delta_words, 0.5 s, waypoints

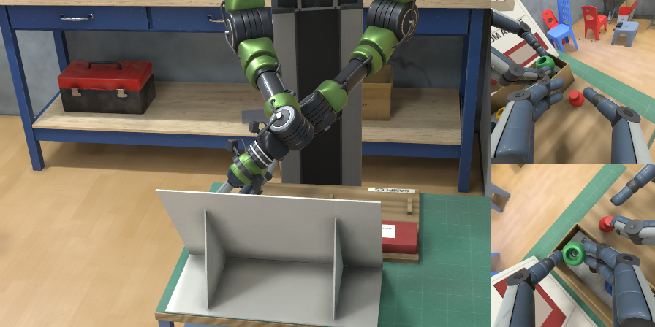R -95 990 1527, -37 89 26, 79 15 60, 29, tips 0 -23 145, 12 23 146, -12 23 146. L -70 999 1621, -63 52 -57, -49 30 82, 29, tips 0 24 145, 12 -22 146, -12 -22 146. Base. Camera 1074, -3 50 86, 100 7 0

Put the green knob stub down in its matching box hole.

R down 11 away 1 tipnear 1 ccw 1 close 15t500508498i500494498m500494498 L left 6 down 19 near 5 ccw 1 tipright 1 close 1t500500500i500500500m500500500 B500500500
